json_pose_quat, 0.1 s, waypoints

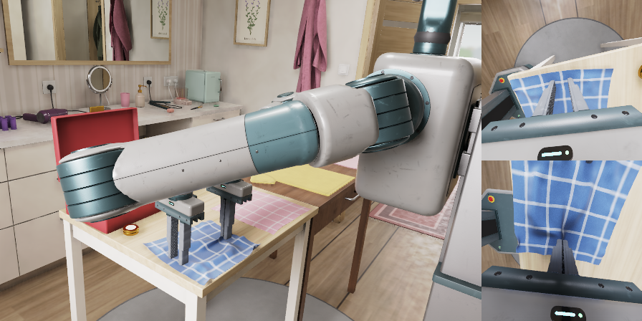R 465 86 13, 1 0 -100, 100 -7 1, 2. L 480 260 13, 0 0 -100, 100 -8 0, 30. Base. Camera -111 859 534, 55 -78 -30, -80 -59 7
{"right": {"position": [0.465, 0.086, 0.013], "rotation": [0.002, 0.731, 0.682, 0.001], "gripper": 0.002}, "left": {"position": [0.480, 0.260, 0.013], "rotation": [0.002, 0.734, 0.679, 0.000], "gripper": 0.030}, "base": [0.000, 0.000, 0.000]}

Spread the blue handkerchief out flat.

{"right": {"position": [0.465, 0.086, 0.010], "rotation": [0.000, 0.736, 0.677, -0.002], "gripper": 0.000}, "left": {"position": [0.480, 0.261, 0.009], "rotation": [0.004, 0.733, 0.680, 0.002], "gripper": 0.024}}
